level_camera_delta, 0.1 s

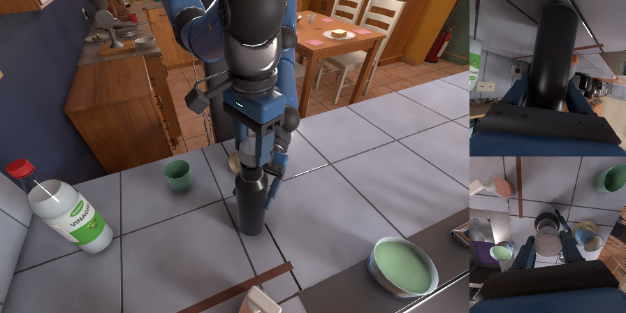R 19 279 299, 0 100 0, -62 0 78, 48. L 21 435 301, -43 44 -79, 88 0 -48, 70. Camera 559, -3 70 71, 100 5 0

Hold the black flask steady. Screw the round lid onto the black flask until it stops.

R500500500500500500489 L500500500500500500488
